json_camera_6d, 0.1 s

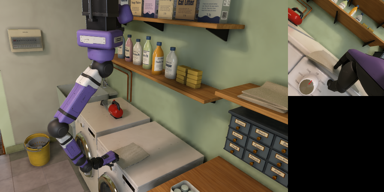R -191 430 1418, 43 57 70, 59 -77 26, 22, tips 15 14 122, 15 64 122, 6 37 87, -8 31 78, -18 32 71. Base. Camera 937, 5 -93 -37
{"arm": {"position": [-0.191, 0.430, 1.418], "rotation": [-0.687, -0.300, 0.662, 0.586, -0.767, 0.261], "gripper": 0.022, "thumb": [0.015, 0.014, 0.122], "index": [0.015, 0.064, 0.122], "middle": [0.006, 0.037, 0.087], "ring": [-0.008, 0.031, 0.078], "little": [-0.018, 0.032, 0.071]}, "base": [0.000, 0.000, 0.000]}

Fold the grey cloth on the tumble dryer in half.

{"arm": {"position": [-0.190, 0.426, 1.418], "rotation": [-0.687, -0.300, 0.661, 0.586, -0.767, 0.261], "gripper": 0.022, "thumb": [0.015, 0.013, 0.122], "index": [0.015, 0.063, 0.122], "middle": [0.006, 0.037, 0.087], "ring": [-0.009, 0.031, 0.078], "little": [-0.018, 0.033, 0.071]}, "base": [0.000, 0.000, 0.000]}
